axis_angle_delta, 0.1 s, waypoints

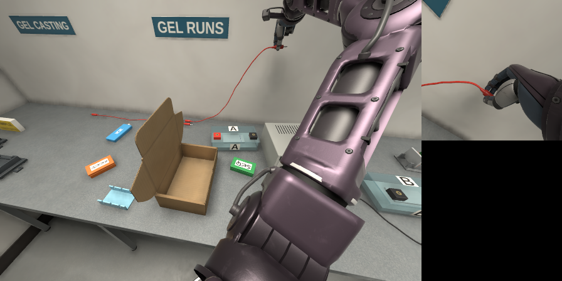R 269 -740 394, 6 -33 -94, 42 -85 32, 8, tips 11 26 104, 19 47 105, 5 47 105, -9 36 47, -18 35 43. Base. Head -55 42. Camera 97 -72 501, 43 -61 -67, -82 -58 0

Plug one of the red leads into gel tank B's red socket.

position: -0.8 -0.5 1.9; rotation: -0.88 0.01 0.47 1.2; gripper: 0.0; thumb: 0.1 1.2 -0.4; index: 0.0 -0.5 -0.2; middle: -0.1 -0.5 -0.3; ring: 0.0 0.0 0.0; little: 0.1 -0.1 0.1
base: 0.0 -0.1 0.1
head: 0.3 0.0
